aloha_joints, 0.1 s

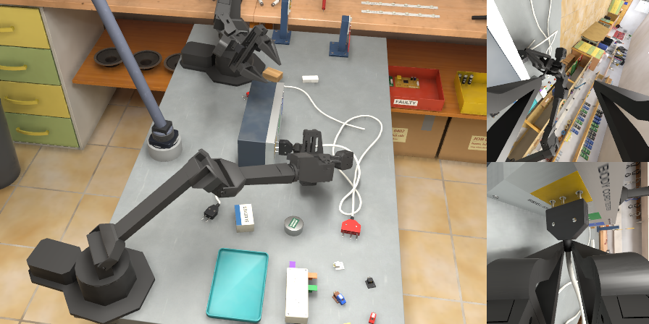R joints 41 56 52 67 77 -3, 387 51 70, -51 74 -43, -9 45 89, 8. L joints 79 -15 124 -76 49 26, 281 129 258, 83 -41 -38, 48 15 87, 66. Camera 597 -1066 1107, -23 68 -69, 95 31 -1
[1.371, -0.264, 2.164, -1.327, 0.854, 0.450, 0.99, 0.708, 0.973, 0.900, 1.167, 1.349, -0.053, 0.12]

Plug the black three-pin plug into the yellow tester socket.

[1.371, -0.264, 2.164, -1.327, 0.854, 0.450, 0.99, 0.713, 0.964, 0.923, 1.169, 1.344, -0.054, 0.06]
